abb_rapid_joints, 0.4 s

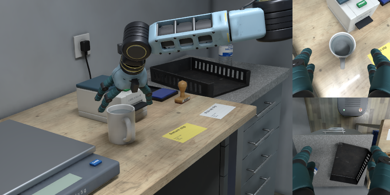R joints 138 50 -113 120 -57 90 153, 370 -167 300, 0 0 -100, 0 100 0, 112, tips 19 -66 131, 19 66 131, -19 66 131, -19 -66 131. L joints 51 91 -61 65 -51 66 -160, 461 596 142, 48 -33 -81, -56 -83 0, 112, tips 19 66 131, 19 -66 131, -19 -66 131, -19 66 131. Torso joints 740. Camera -239 1439 521, 56 -76 -32, -81 -59 -3
T_ROB_R: MoveAbsJ [138.0,50.3,-112.6,119.7,-57.0,89.7,153.4], vmax, fine, tool0;
T_ROB_R: g_MoveTo 111.7;
T_ROB_R: Set_thumb [18.6,-65.9,131.2];
T_ROB_R: Set_index [18.6,65.7,131.2];
T_ROB_R: Set_middle [-18.6,65.7,131.2];
T_ROB_R: Set_ring [-18.6,-65.7,131.2];
T_ROB_L: MoveAbsJ [51.0,91.2,-60.9,65.4,-51.3,65.6,-159.7], vmax, fine, tool0;
T_ROB_L: g_MoveTo 111.7;
T_ROB_L: Set_thumb [18.6,66.1,131.0];
T_ROB_L: Set_index [18.6,-66.2,131.0];
T_ROB_L: Set_middle [-18.6,-66.2,131.0];
T_ROB_L: Set_ring [-18.6,66.1,131.0];
Set_torso [739.5];

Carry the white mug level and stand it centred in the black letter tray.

T_ROB_R: MoveAbsJ [138.1,50.4,-112.6,119.7,-56.9,90.1,153.2], vmax, fine, tool0;
T_ROB_L: MoveAbsJ [50.8,91.5,-61.1,66.0,-51.1,65.1,-159.7], vmax, fine, tool0;
